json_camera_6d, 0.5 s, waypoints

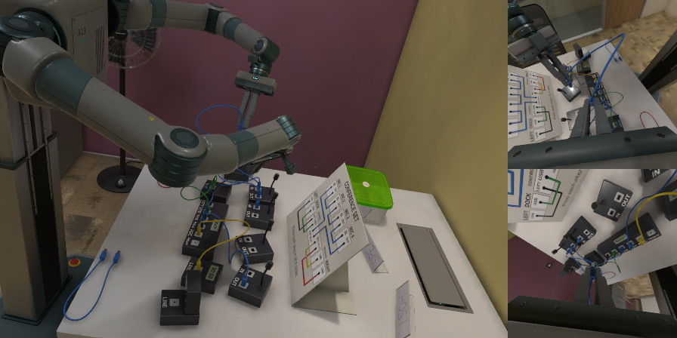R -3 1 1336, -31 37 88, -87 25 -42, 11. L -37 -146 1413, -30 95 -7, -94 -29 19, 11. Base. Camera 949, 15 -85 -51
{"right": {"position": [-0.003, 0.001, 1.336], "rotation": [0.375, 0.895, -0.240, -0.872, 0.253, -0.418], "gripper": 0.011}, "left": {"position": [-0.037, -0.146, 1.413], "rotation": [-0.162, -0.124, -0.979, -0.939, -0.286, 0.191], "gripper": 0.011}, "base": [0.000, 0.000, 0.000]}

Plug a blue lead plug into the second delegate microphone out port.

{"right": {"position": [-0.005, 0.151, 1.355], "rotation": [0.176, 0.918, -0.355, -0.935, 0.043, -0.351], "gripper": 0.000}, "left": {"position": [-0.011, -0.047, 1.450], "rotation": [-0.160, -0.119, -0.980, -0.941, -0.281, 0.188], "gripper": 0.000}, "base": [0.000, 0.000, 0.000]}
